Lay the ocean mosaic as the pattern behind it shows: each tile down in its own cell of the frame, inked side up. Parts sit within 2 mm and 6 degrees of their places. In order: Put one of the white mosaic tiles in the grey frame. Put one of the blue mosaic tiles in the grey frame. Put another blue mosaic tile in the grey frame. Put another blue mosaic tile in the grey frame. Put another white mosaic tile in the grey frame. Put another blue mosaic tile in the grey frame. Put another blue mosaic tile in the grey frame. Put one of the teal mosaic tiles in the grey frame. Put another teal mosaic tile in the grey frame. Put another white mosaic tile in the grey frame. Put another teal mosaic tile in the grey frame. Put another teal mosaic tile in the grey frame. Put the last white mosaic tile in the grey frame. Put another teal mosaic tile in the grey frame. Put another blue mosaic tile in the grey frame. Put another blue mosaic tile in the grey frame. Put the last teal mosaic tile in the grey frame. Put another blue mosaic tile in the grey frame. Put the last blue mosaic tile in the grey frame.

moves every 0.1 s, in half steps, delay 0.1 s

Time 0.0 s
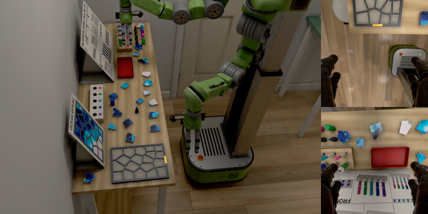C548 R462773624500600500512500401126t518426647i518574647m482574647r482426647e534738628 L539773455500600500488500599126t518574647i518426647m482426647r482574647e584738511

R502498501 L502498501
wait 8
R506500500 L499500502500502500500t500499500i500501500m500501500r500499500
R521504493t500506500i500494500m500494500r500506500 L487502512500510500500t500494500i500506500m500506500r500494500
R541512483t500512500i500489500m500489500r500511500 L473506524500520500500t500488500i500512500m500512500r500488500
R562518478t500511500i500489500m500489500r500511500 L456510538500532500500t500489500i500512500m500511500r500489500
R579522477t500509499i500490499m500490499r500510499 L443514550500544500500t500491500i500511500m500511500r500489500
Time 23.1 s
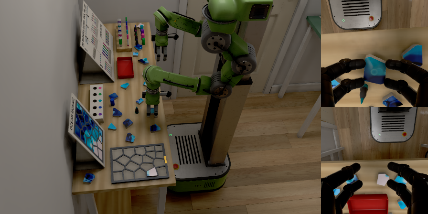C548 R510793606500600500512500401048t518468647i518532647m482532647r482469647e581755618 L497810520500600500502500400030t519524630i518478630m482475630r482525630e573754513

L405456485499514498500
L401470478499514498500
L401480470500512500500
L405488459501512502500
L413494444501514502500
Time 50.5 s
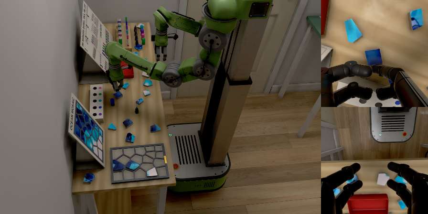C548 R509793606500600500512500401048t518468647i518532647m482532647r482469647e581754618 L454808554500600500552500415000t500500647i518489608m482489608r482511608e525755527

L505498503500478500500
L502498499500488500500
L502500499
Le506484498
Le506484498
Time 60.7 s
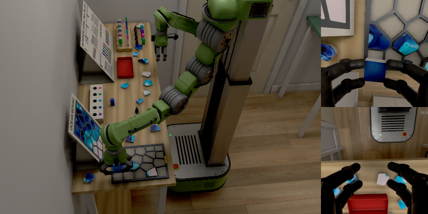C548 R509793606500600500512500401048t518468647i518532647m482532647r482469647e581754618 L464807432500600500598500521031t518525630i518479630m482476630r482524630e522750483

hold
Ri500501500m500501500r500499500
Rt500493502i500508501m500508501r500492501
Rt500483503i500522503m500522503r500478503
Rt500470502i500534501m500534501r500466501
Rt500469499i500533498m500533498r500467498
Rt500477497
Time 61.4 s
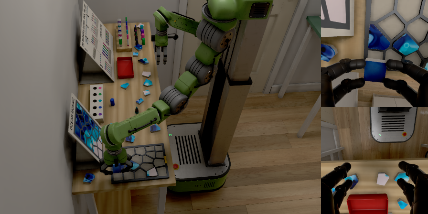C548 R509793606500600500512500401110t518438649i518564649m482564649r482436649e581754618 L464807432500600500598500521031t518525630i518479630m482476630r482524630e522750483

Rt500490497
Rt500495499
Rt500498499 Lt500494497m500509497
Ri500501500m500501500r500499500
L502500501
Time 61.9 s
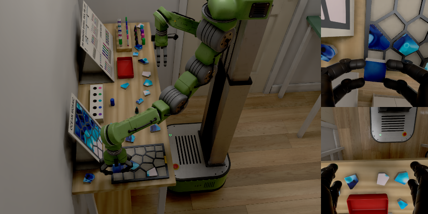C548 R509793606500600500512500401126t518426646i518573647m482573647r482427647e581754618 L464807432500600500598500521031t519525630i518478630m482476631r482524630e522750483

L502514501500498500500
L502528501
L502538501500498500500
L502540501
L502534501
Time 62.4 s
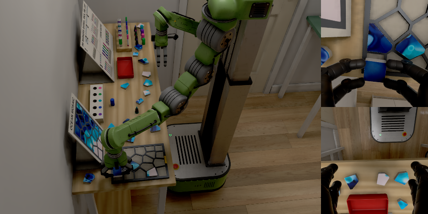C548 R509793606500600500512500401126t518426646i518574647m482574647r482426647e581754618 L465815432501600501597499522031t519525630i518478630m482476631r482524630e522751482

L502526501499498502500
L502518501
L502510501
L501504502
L501504502t500496498i500506498m500507497r500494498
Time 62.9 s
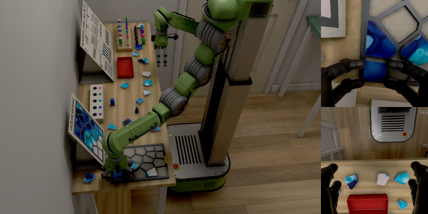C548 R509793606500600500512500401126t518426646i518574647m482574647r482426647e581754618 L465820432500600500597500523031t519525630i518478630m482476631r482524630e523752483

Lt500499499i500502499m500502499r500498499
Lt500501500i500499500m500499500r500501500
Lt500502500i500498500m500498500
Lt500502500i500497500m500497500r500502500
Lt500503500i500497500m500497500r500503500
Li500497500m500497500r500504500
